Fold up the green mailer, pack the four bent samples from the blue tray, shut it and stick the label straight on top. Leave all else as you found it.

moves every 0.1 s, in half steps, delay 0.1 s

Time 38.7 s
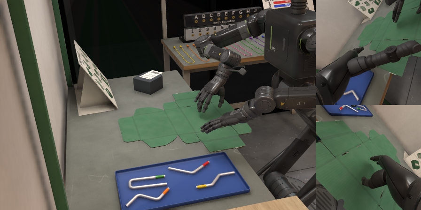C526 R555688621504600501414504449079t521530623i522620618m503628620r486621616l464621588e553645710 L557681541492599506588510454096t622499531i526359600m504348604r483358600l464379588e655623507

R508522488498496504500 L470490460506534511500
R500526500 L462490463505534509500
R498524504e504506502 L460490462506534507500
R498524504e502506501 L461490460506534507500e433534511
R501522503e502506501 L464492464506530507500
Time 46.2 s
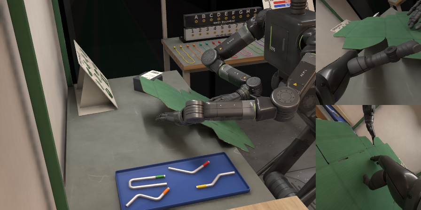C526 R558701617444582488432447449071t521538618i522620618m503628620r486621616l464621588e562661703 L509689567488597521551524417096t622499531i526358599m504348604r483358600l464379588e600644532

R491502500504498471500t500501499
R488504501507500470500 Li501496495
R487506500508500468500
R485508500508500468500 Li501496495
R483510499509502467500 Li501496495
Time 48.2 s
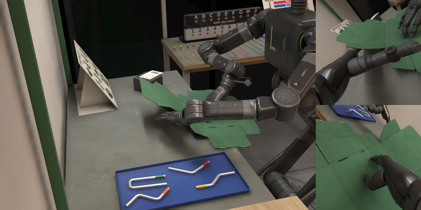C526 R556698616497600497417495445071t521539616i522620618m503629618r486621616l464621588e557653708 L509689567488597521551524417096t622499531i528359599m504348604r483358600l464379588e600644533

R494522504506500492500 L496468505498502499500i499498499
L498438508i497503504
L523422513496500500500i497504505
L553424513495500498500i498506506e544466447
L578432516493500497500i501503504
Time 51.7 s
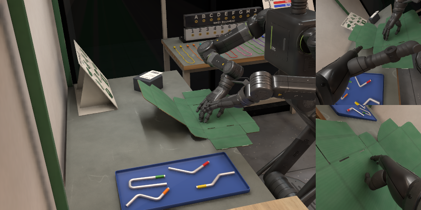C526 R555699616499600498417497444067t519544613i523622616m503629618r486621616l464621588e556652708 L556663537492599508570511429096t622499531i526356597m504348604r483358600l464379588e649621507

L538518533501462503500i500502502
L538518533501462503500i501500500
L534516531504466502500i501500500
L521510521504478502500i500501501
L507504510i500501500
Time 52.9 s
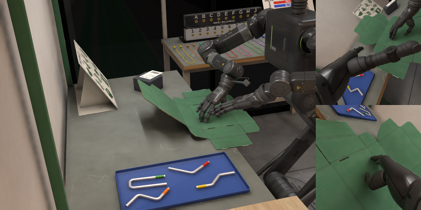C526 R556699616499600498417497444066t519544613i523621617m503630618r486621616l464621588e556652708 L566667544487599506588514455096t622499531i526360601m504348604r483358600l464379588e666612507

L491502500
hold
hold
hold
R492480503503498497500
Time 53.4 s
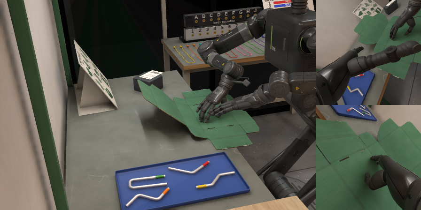C526 R556699616499600498417497444066t519544613i523621617m503629618r486621616l464621588e556652708 L566667544487599506588514455096t622499531i526360601m504348604r483358600l464379588e665612507

R485460509506492496500
R467454514503480497500i500499501
R456468519503470499500
R448474522501464498500
R464482516500474500500
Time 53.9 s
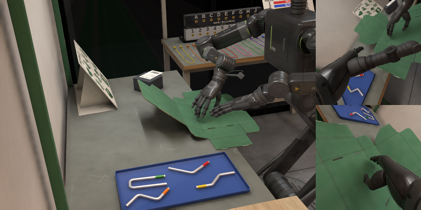C526 R549691618500600501426500433068t520539617i523619618m502625621r486621616l464621588e554646713 L565667544487599506588514455096t622499531i526360601m504348604r483358600l464379588e665613507

R483492508
hold
hold
hold
R490482507497492501500
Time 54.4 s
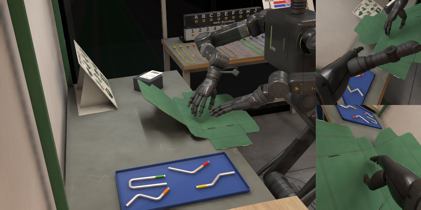C526 R546690620500600501432500427068t521539617i523619618m502625621r486621616l464621588e553642717 L565668544487599506588514455096t622499531i526360601m504348604r483358600l464379588e665612507

R480468511495484502500
R464462516497476503500
R459472518499470502500
R465482515500478500500
hold
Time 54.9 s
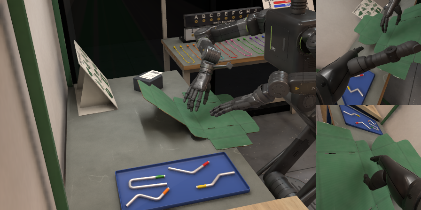C526 R539684622499600499446498416068t521539617i523619618m502625621r486621616l464621588e553637722 L565667544487599506588514455096t622499531i526360601m504348604r483358600l464379588e665612507

hold
hold
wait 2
R500500504
hold
hold
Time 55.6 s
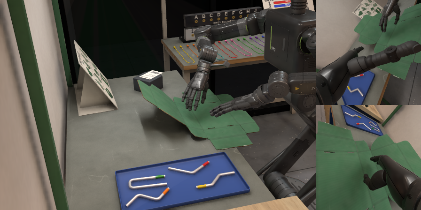C526 R538683623499600499447498415068t521539617i523619618m502625621r486621616l464621588e553635724 L565668544487599506588514455096t622499531i526360601m504348604r483358600l464379588e665612507

hold
B499500500
B491501500
B477502500
B465503500
B462503500
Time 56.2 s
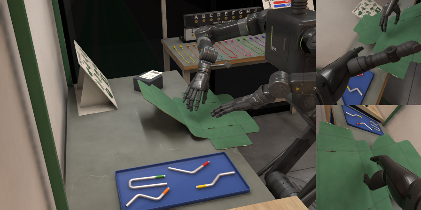C526 R540684623500600499447499415068t521539617i523619618m502625621r486621616l464621588e557635724 L568668544488599506588514455096t622499531i526360601m504348604r483358600l464379588e669612508

B470502500
B485501500
hold
hold
hold
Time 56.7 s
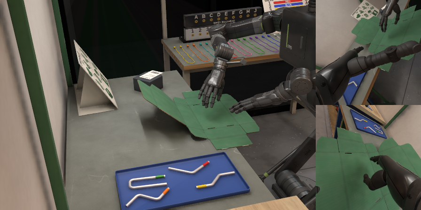C526 R555683626499600499447498415068t521539617i523619618m502625621r486621616l464621588e569635726 L583667547487599506588515455096t622499531i526360601m504348604r483358600l464379588e681613510

hold
hold
hold
hold
hold
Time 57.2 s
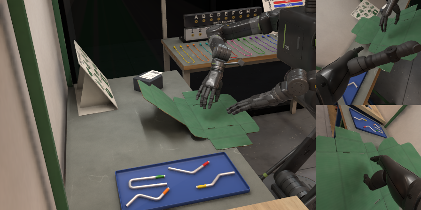C526 R554683625499600499447498415068t521539617i523619618m502625621r486621616l464621588e569635726 L582667546487599506588514455096t622499531i526360601m504348604r483358600l464379588e681612510

hold
hold
Rt497480507i499480507m502470505r501476506l503491509
Rt495458508i498481507m502476504r502481505l508479517
Rt495457505i499490504m501486502r501489503l507486511
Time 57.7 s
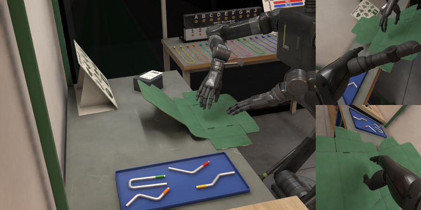C526 R553683625499600499447498415066t520535620i522613621m503617623r486615618l464619590e569635726 L581668546487599506588514455096t622499531i526360601m504348604r483358600l464379588e681612510

Rt498470499i500505498m500504500r501503501l504495503
Rt499485497l501501499
Ri500505498r500502500l500502499
Rr500501500
hold
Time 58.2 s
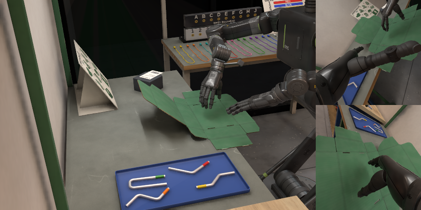C526 R553683625499600499447498415096t515489623i521601626m504606625r488606622l472602603e569635726 L581668546487599506588514455096t622499531i526360601m504348604r483358600l464379588e681612510

hold
hold
Lt490511533i496524519m499540520r504528519l507514512
Lt469518561i496529521m499539521l507513512
Lt440517572m500529511l506511509
Lt415505557m500514504r501513505l502503503
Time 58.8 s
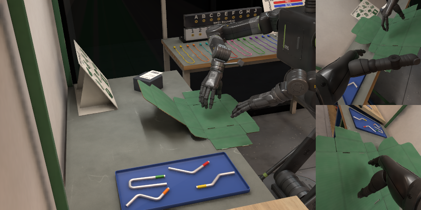C526 R553683625499600499447498415096t515488623i521601626m504606625r488607622l472604602e569635726 L581668546487599506588514455096t612510565i523379617m504380622r486380616l469389598e681612510

Lt429495532i499508504m500508502l501504503
Ll501503502
Lt485496502
Lt492498501
hold
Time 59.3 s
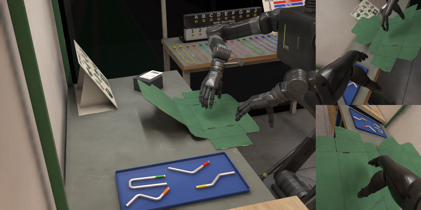C526 R553683625499600499447498415096t515488623i521601626m504606625r488607622l472604602e569635726 L581668546487599506588514455096t521513623i521394624m504393625r487392621l472397603e681612510

Lt496500500
hold
hold
R487502505500486500500 L486514526501488507500t500495501i500509501m500505500r500506500l500505502
R474506508500472500500 L470528552504478515500t500490502i500515502m500511500r500511500l500509504
R466510511500466500500 L461536570505474518500t500489501i500514501m500512500r500512500l500511505
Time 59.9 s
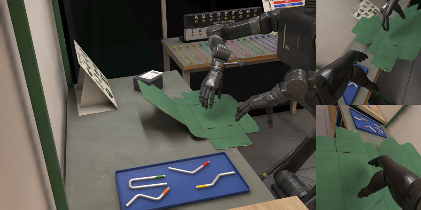C526 R553684625499600499450498414096t515488623i521601626m504606625r488607622l472604602e569635726 L580668547486599506589515457096t515511623i521397625m504395625r487394621l472399604e681613509

R466510511500466500500 L459532569505474518500t500487500i500512500m500512500r500512500l500511502
R466508511500466500500 L459532569506472520500t500490500i500510500m500512500r500513500l500505501
R465508510500464500500 L459534571505470522500t500489500i500509500m500512500r500513500l500504500e447590511
R465508508498462499500 L461534575505470522500t500490500i500504500m500506500r500505500l500503500e444608521
R465508510498462499500 L466532579505472522500t500497500i500503500m500505500r500505500
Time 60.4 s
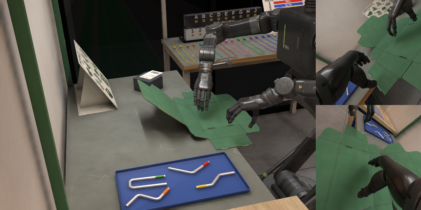C526 R544686627500600499477499403096t515488623i521601626m504606625r488607622l472604602e568632727 L570677564469595505593531479062t515493625i521418626m504415626r487415621l473415609e669627510

R465508510499462502500 L480528588503476521500t500497500m500503500
R465510510499462502500 L502522597502482521500i500502500m500501500
R467514509499464502500 L518518605500486520500t500491499i500506499m500502499
R472524509500468500500 L524514606500488520500t500499500i500501500m500501500
R480532506500476500500 L520510582500490515500i500498500
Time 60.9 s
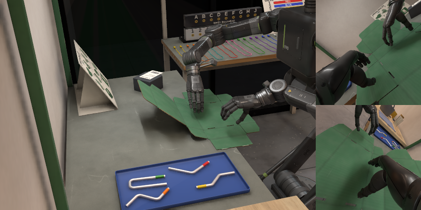C526 R536689629500600498508498400096t515488623i521601626m504606625r488607622l472604602e567635722 L566684585453588501588547497049t515485624i521423625m504420625r487420621l473418609e659656521

R491536505 L510504544t500503500
R499528502
hold
hold
hold
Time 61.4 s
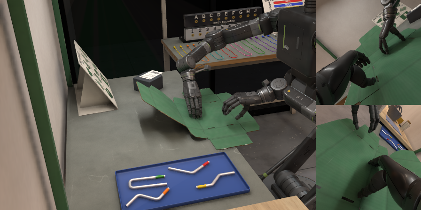C526 R533696630501600498519498402096t515488623i521601626m504606625r488607622l472604602e568639717 L568686596447585499585553501050t515486624i521421626m504420626r487420621l473418609e657667530

Ri500505498
hold
Ri500504499
L504498502e498494495
Rr500499500
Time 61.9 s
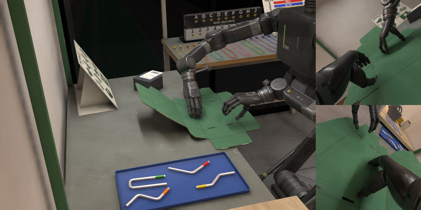C526 R533696630501600498519498402096t515488623i521603625m504606625r488607622l472604602e568639718 L568686596447585499585553501050t515486624i521421626m504420626r487420621l473418609e657667530

L504496502
hold
Rt501500500r499499500
hold
Rr499498500
R500502500
R500508500
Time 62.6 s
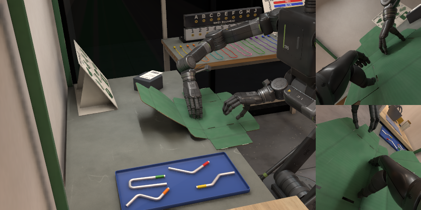C526 R533696630501600498519498402096t515488623i521605624m504606625r487607621l472604602e568639717 L569685596447585499585553501050t515486624i521421626m504420626r487420621l473418609e656666530

R499512502r500499501
R501518503
R501522503t500501500
R501524503t500502500m499501501
R501526503
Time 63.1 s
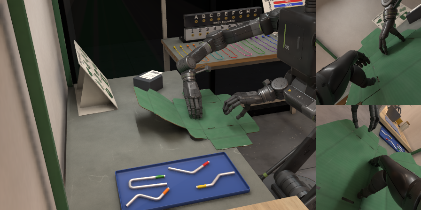C526 R533696630500600496519497402096t516486622i521605624m505606625r488606622l472604602e568640717 L569685596447585499585553501050t515486624i521421626m504420626r487420621l473418609e656666530

R501528503t500504501 L498500499
R501530503t500506501
Rt500507502
Rm498501501r499500500
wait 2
R501532503
Rt499506501m498502502
hold
Rm497502502
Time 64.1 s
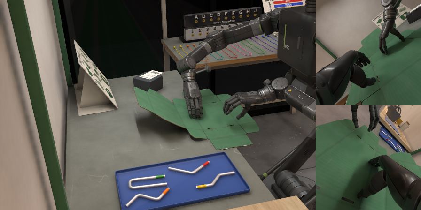C526 R533696630500600496519497402096t516487622i521606624m505606625r487606622l472604602e568640717 L569685596447585499585553501050t515486624i521421626m504420626r487420621l473418609e657666529

Rt499506501
Rm497501501r501500500
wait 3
R502532501
Rt498506501m496501500
hold
hold
R500530500m497500501
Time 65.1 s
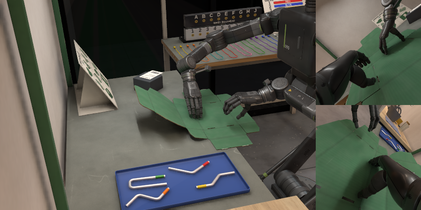C526 R533696630500600497519497402096t515487622i521606624m504607625r488607622l472604602e568640717 L569685596447585499585553501050t515486624i521421626m504420626r487420621l473418609e657666529

hold
hold
hold
Rr499500500
hold
Rr499501500
hold
hold
hold
hold
Rm497500502r500499500
hold
hold
hold
Rm497500501
hold
hold
hold
Rm497499501
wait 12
R498530499m497499501
R486526496
R472520494504498500500
